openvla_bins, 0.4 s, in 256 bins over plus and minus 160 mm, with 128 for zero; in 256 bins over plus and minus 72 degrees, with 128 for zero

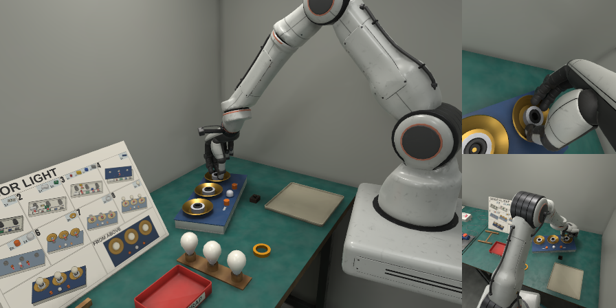R -50 64 1256, 2 93 38, -40 -34 85, 38, tips 21 37 176, 34 96 178, 9 96 178, -14 57 94, -30 56 84. Base. Camera 594, -1 -93 -37

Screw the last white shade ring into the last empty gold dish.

128 131 129 128 126 127 68 128 125 128 128 124 128 128 129 128 128 128 128 128 128 128 128 128 128
